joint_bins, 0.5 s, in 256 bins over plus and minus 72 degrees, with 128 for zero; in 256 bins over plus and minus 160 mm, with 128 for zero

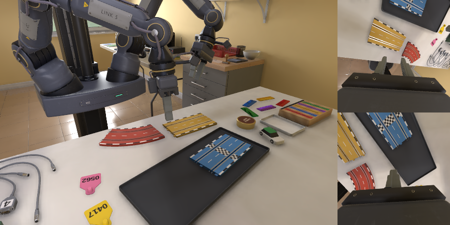R joints -18 60 17 65 -40 63 -19, 582 37 939, 13 3 -99, 90 -42 11, 0. L joints 23 20 0 102 7 58 -15, 419 295 974, 4 -44 -90, 21 -88 44, 40. Torso joints 531. Camera 995 -274 1202, -72 54 -44, 61 80 -1

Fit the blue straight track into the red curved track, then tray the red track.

125 156 134 91 122 132 86 1 136 131 130 130 144 129 120 93 128
